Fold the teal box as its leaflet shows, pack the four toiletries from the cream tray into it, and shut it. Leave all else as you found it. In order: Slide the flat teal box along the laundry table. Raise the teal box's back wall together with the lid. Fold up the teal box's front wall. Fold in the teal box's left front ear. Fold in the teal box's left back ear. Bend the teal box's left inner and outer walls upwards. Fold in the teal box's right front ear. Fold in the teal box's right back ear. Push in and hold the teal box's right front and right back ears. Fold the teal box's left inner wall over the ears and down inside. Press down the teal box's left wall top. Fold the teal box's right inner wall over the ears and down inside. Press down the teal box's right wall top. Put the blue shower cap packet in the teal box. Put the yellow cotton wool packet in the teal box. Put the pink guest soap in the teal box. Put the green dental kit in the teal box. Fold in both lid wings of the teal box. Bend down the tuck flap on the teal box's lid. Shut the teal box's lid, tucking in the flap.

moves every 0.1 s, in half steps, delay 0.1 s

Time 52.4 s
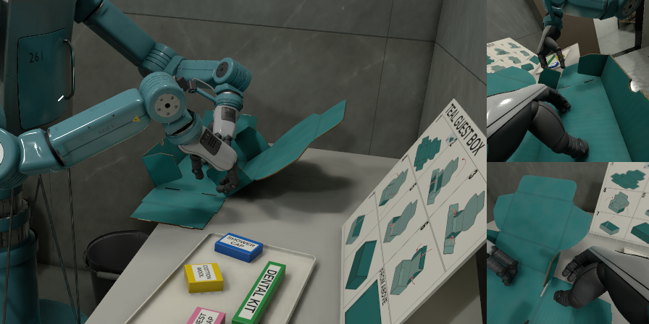C520 R493602498490582556595525480031t515524625i521569626m504569625e409584457 L490612542475596491475502597067t516497624i521413626m505416623e452573622

hold
hold
R504506501
R506506500
R506506500
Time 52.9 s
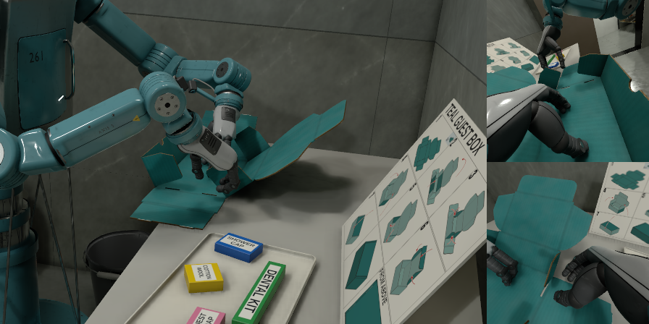C520 R493602498490582556595525480031t515524625i521569626m504569625e409584458 L490612542475596491475502597067t516496624i521413626m505416623e452573622

hold
hold
hold
R501470496504502499500i500501500m500501500
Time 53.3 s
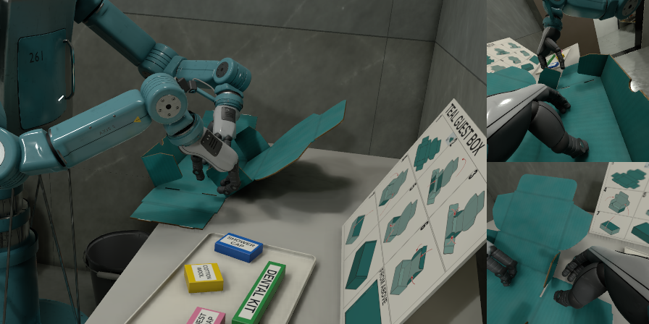C520 R494603498490582556595525480031t515524625i521569626m504569625e410584458 L490612542475596491475502597067t516496624i521413626m505416623e452573622

R500440494510502497500t500498500i500502500m500502500
R500442500517502494500t500494500i500506500m500506500
R501464510525504492500t500498500i500502500m500502500
R501480516530506490500t500494500i500506500m500506500
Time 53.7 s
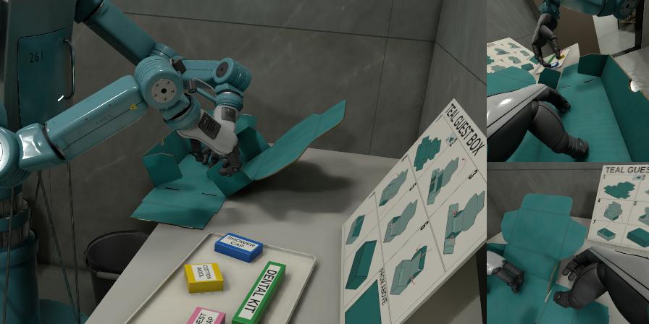C520 R493592498494577563595523481038t515521625i521573626m504573625e410583456 L490612542475596491475502597067t516496624i521413626m505416623e452573622

R504486520534506489500t500499500i500501500m500501500
R503490522536506488500t500493500i500506500m500507500
R504492524536506488500t500499500i500501500m500501500
R504492524535506486500t500494500i500506500m500506500
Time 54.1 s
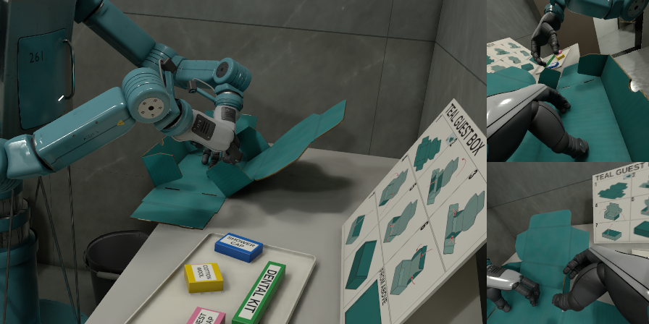C520 R493588503503559581596520482046t515516625i521577626m504578625e405587460 L490612542475596491475502597067t516497624i521413626m505416623e452573622

R503492522534506487500t500499500i500501500m500501500
R503494522532506489500t500493500i500506500m500506500
R503496522532506489500t500498500i500501500m500501500
R504504518529506491500t500493500i500506500m500506500
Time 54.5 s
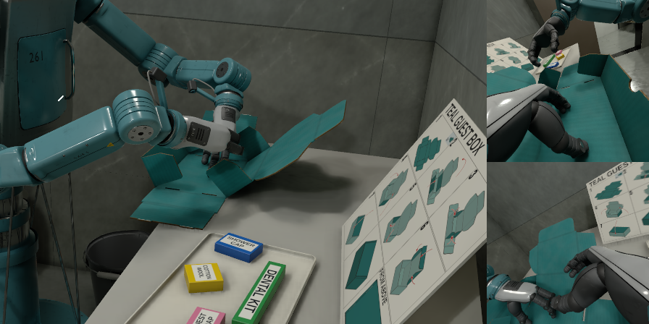C520 R494585508511537592597515482055t515512625i522582626m504582625e399593466 L490612542475596491475502597067t516496624i521413626m505416623e452573622

R504510513525506492500t500498500i500502500m500502500e476512516
R506516513523504493500t500493500i500507500m500507500e479506501
R506520511519504494500t500497500i500503500m500503500e481504494
R508522510517504494500t500492500i500508500m500508500e485504499
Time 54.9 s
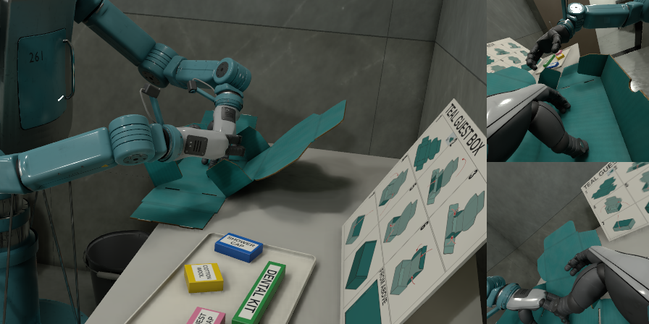C520 R494585511516521596597512481063t515508625i522585626m504586625e394595470 L490612542475596491475502597067t516496624i521413626m505416623e452573622

R507524508517502494500t500496500i500504500m500504500e487504506
R506534506513502496500t500492500i499508500m500508500e489506512
R502540506510502497500t500489499i499511500m500511500e488506508
R488530508504502501500t501489499i500508500m500511500e479506501
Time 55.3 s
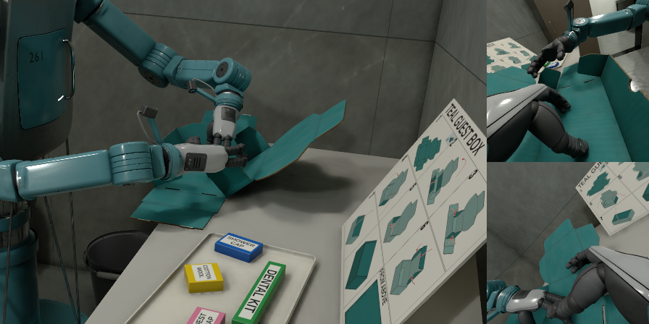C520 R495591513519508598597510480081t515499625i521595626m504595626e391596471 L490612542475596491475502597067t516497624i521413626m505416623e452573622

R471514507i500506499
R461508511500500500500
R461510511499498498500
R461514511499498498500
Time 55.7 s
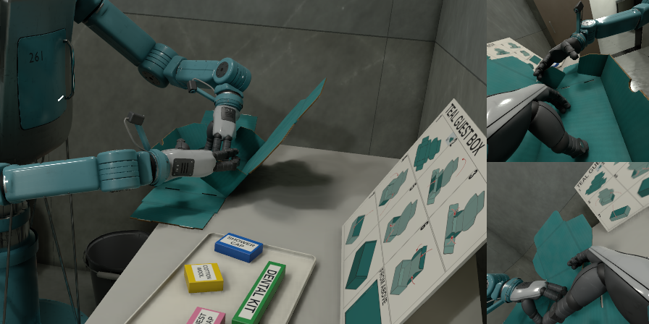C520 R489593515520507598597509480096t515490624i521603625m507605625e385598471 L490612542475596491475502597067t516496624i521413626m505416623e452573622

R461516511499500498500
R467520509500500494500
R477522506499498490500t500502501i500498501m496497500
R489520504498498486500m497497500
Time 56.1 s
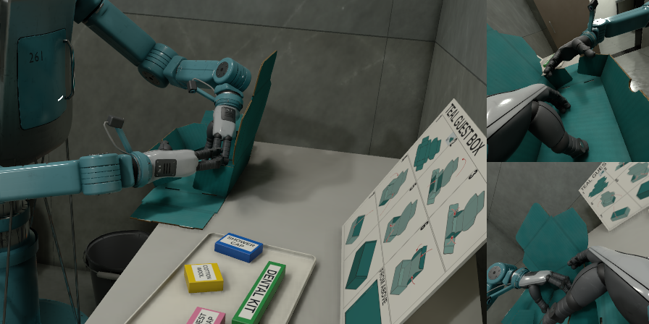C520 R481595517520507598598502480096t515490624i521603625m507604625e377599473 L490612542475596491475502597067t516496624i521413626m505416623e452573622

R496518501498500486500t500504501i500496501m497498500e493500504
R503518501498500492500t497506501m498498500
Rt495520503i500488503m499493501
R504514501t494535500i499478502m499487500
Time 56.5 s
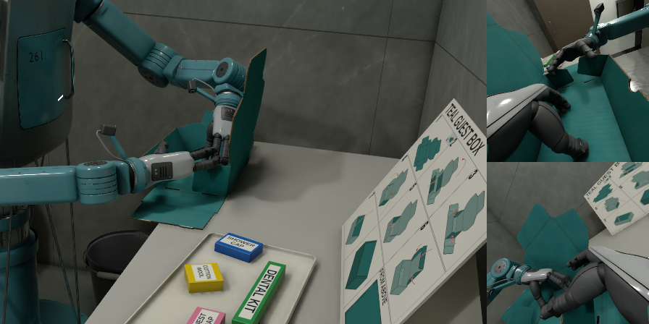C520 R480596517521507598598494480090t523496625i521599626m505602625e375599474 L490612542475596491475502597067t516496624i521413626m505416623e452573622

R504514501499500498500t495540497i499473501m499485500
R504512501t496529495i499480499
R504510501t497515495i500492498m498492500
R506510500t498497499i500502498m498496500
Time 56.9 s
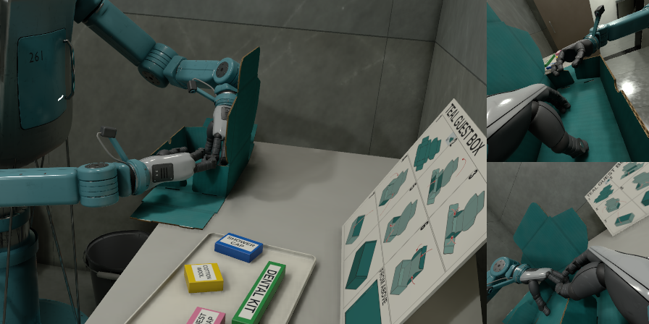C520 R480597517521508597598492480026t519538624i520570628m506588625e375599474 L490612542475596491475502597067t516496624i521413626m505416623e452573622

Rt497490501i501500498m498487500
R504510501t496478502i501505498m498490500
R504510501t495483501i501501499m499488499
R503512501501498502500t494478500i500507499m498497499
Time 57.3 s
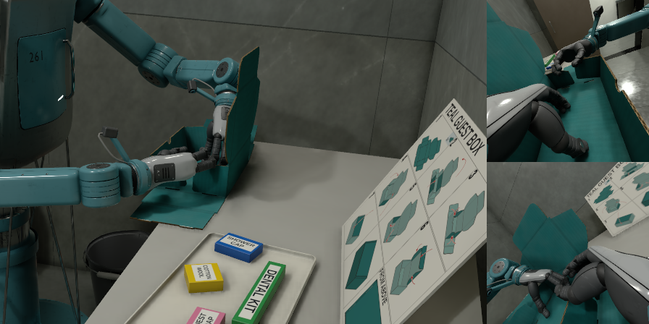C520 R481597517521507597597491479028t520533624i521571626m505579626e376599474 L490612542475596491475502597067t516496624i521413626m505416623e452573622

R501514502t493485500i500501500m499495499
R501516502t491481499i500506500m498502500
R503516501t489486499i500502500m499501500e499500496
R503518503500500500500t487486498i500503500m499504500e499500498
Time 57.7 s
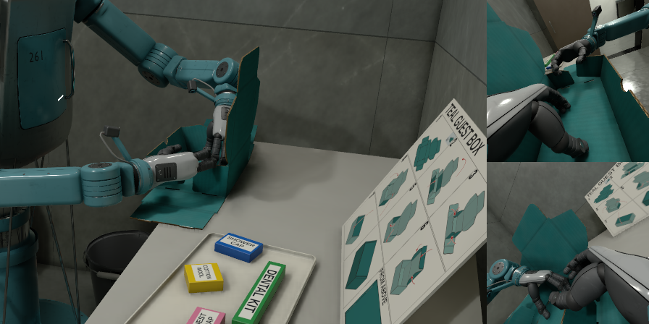C520 R482596516521507598598492480046t522515624i521577625m504576625e377599474 L490612542475596491475502597067t516496624i521413626m505416623e452573622

R503520501499500498500t490496500i500498500m499500500e498502507
R501520504499500496500t493501500e498504513
R503522503500500494500t493504500i500495500m500496500e499504515
R503522503500500494500t493502500i501500500m500500501e500504513
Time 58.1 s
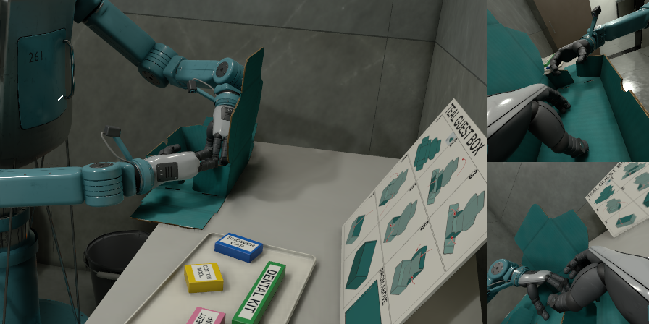C520 R482596516521507598598491480047t522514624i521576625m504576625e378599472 L490612542475596491475502597067t516496624i521413626m505416623e452573622

R503522501t494510499i500490499m500495500e501502508
R503522501501500496500t495524494i499480495m499489497e501502510
R503522503500500494500t497536487i499471491m499483495
R505524503t497530488i499476492m499484496
